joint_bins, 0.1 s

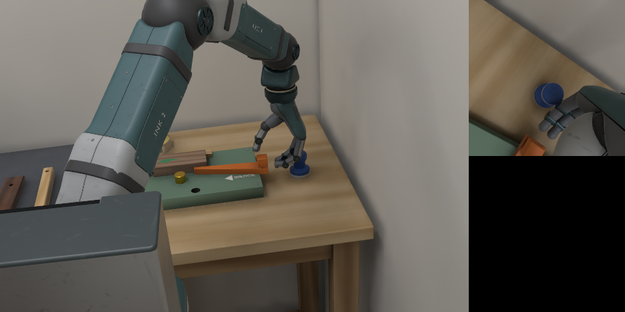R joints 32 44 78 58 68, 573 -277 69, 10 60 -80, -14 -79 -60, 40, tips 15 19 125, 21 74 125, 4 74 125. Torso joints 639. Base. Camera -573 -188 700, 88 -1 -48, -6 -99 -9

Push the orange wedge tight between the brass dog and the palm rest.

126 127 131 125 129 107 128 128 128 128 128 128 128 128 128 128 128 128 128
